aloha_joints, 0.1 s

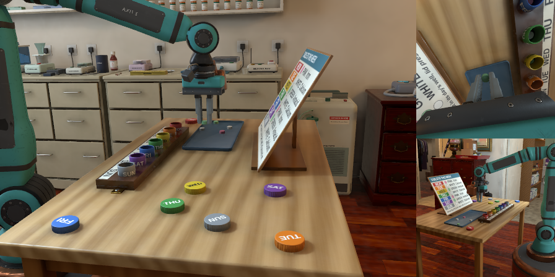R joints 0 -5 116 0 69 -70, 583 3 856, 0 1 -100, -94 34 0, 17. Camera 489 -1068 1091, 9 96 -26, 99 -10 -3
[-0.002, -0.091, 2.030, 0.008, 1.198, -1.223, 0.15]

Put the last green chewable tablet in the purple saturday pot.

[0.093, -0.189, 2.105, 0.002, 1.227, -1.315, 0.11]
